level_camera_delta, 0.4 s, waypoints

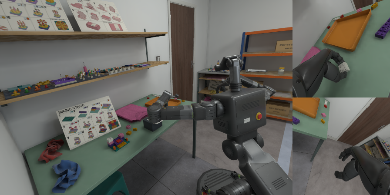R 699 515 1327, 0 100 0, -35 0 94, 44, tips 15 17 125, 24 76 125, 6 76 125, -10 40 66, -21 39 60. L 124 594 1216, 0 100 0, 25 0 -97, 26, tips 15 -24 125, 24 -65 125, 6 -64 126, -10 -40 60, -21 -40 54. Base. Camera 648, -3 34 94, 100 9 0

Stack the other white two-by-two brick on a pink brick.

R500500500500500500499t500500500i500500500m500500500r500500500l500500500 L440449450500488500485t502473492i499512496m500514495r500499498l500499498 B500500500
